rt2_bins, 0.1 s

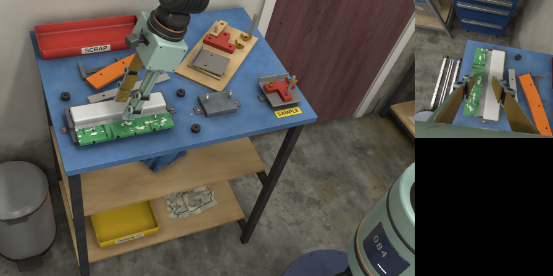R 663 -536 977, 35 0 -94, 2 -100 1, 53. Camera 911 261 1869, -35 -54 -76, -91 37 15

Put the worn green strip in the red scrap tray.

0 130 134 125 128 128 128 179
